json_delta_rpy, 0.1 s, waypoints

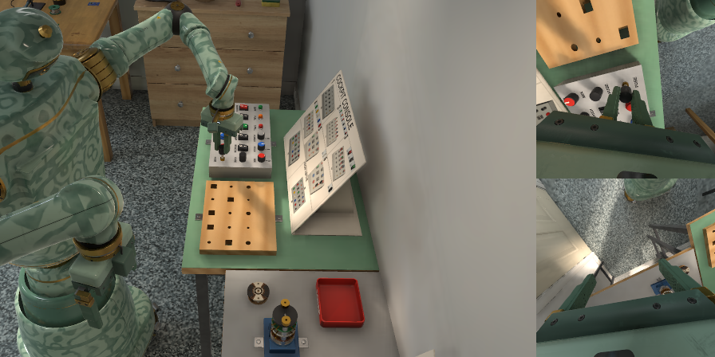R 424 -308 259, 0 0 -100, 0 100 0, 110. L 396 333 72, -1 1 -100, -98 19 1, 20. Base. Camera 763 -707 969, -15 72 -68, 96 26 5

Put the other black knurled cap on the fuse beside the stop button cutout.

{"right": {"position": {"x": 0.4, "y": -0.3, "z": 0.1}}, "left": {"position": {"x": 0.4, "y": 0.9, "z": -9.6}, "rotation": {"roll": -0.2, "pitch": 0.1, "yaw": -0.6}, "grip": 0.16}, "base": {"forward": 0.0, "left": -0.4, "turn_left": 0.0}}
